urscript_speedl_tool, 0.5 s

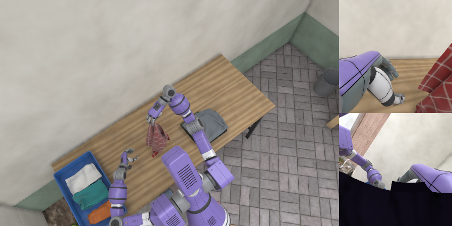R -169 1446 624, -30 90 -30, -57 -43 -70, 0, tips 15 54 119, 23 55 126, 4 55 126, -13 48 122. L -335 1777 523, 57 70 43, 55 6 -83, 41, tips 15 -19 124, 21 -75 125, 4 -75 125, -13 -76 122. Base. Camera 1983, -4 90 43, 100 5 0

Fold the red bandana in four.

speedl(in_tool([0.000, 0.000, 0.000, 0.00, 0.00, 0.00]), a=5) # right
rq_move(255) # right
set_thumb([0.000, 0.000, 0.000]) # right
set_index([0.000, 0.000, 0.000]) # right
set_middle([0.000, 0.000, 0.000]) # right
set_ring([0.000, 0.000, 0.000]) # right
speedl(in_tool([0.022, -0.041, 0.054, -0.23, 0.26, 0.09]), a=5) # left
rq_move(145) # left
set_thumb([0.000, 0.000, 0.000]) # left
set_index([0.000, 0.000, 0.000]) # left
set_middle([0.000, 0.000, 0.000]) # left
set_ring([0.000, 0.000, 0.000]) # left
set_base([0.000, 0.000, 0.000])
